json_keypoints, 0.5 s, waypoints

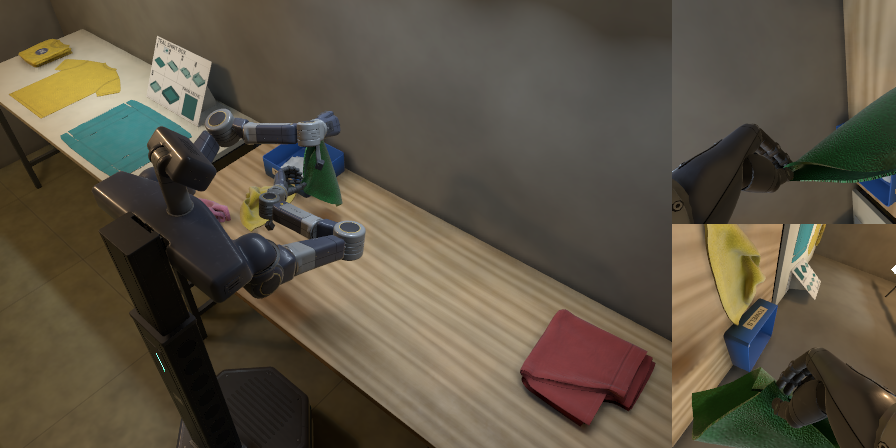R 539 123 1019, 93 -15 -34, 16 99 0, 12, tips 15 32 124, 21 60 125, 4 59 126, -13 60 122, -28 62 109. L 623 89 1207, 28 82 -50, -92 37 9, 0, tips 14 -42 125, 20 -52 126, 4 -52 125, -12 -47 122, -28 -49 109. Base. Camera -456 -1073 2305, 50 52 -69, 68 -73 -6
{"right": {"points": [427.3, 140.8, 1059.8, 536.3, 107.3, 1019.2, 541.3, 139.0, 1019.2], "thumb": [14.9, 32.4, 124.2], "index": [20.8, 59.8, 125.4], "middle": [3.9, 59.1, 125.6], "ring": [-12.7, 59.9, 121.9], "little": [-27.8, 62.3, 109.3]}, "left": {"points": [589.4, -9.0, 1266.7, 613.6, 93.1, 1207.6, 632.1, 85.7, 1205.8], "thumb": [13.6, -41.6, 124.8], "index": [20.4, -52.0, 126.0], "middle": [4.2, -52.3, 125.1], "ring": [-12.4, -46.6, 121.8], "little": [-27.6, -48.8, 109.1]}, "base": [0.0, 0.0, 0.000]}

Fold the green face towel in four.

{"right": {"points": [427.3, 140.7, 1059.8, 537.3, 113.3, 1019.2, 540.4, 133.0, 1019.2], "thumb": [15.0, 39.7, 124.3], "index": [20.8, 49.4, 125.7], "middle": [3.9, 47.6, 125.6], "ring": [-12.8, 48.4, 122.0], "little": [-27.0, 50.7, 109.4]}, "left": {"points": [589.4, -9.1, 1266.8, 613.3, 93.2, 1207.7, 632.3, 85.6, 1205.9], "thumb": [18.7, -74.4, 108.8], "index": [19.3, -32.7, 116.7], "middle": [4.8, -42.2, 120.1], "ring": [-12.4, -46.5, 121.8], "little": [-27.1, -49.4, 109.0]}, "base": [0.0, 0.1, 0.000]}
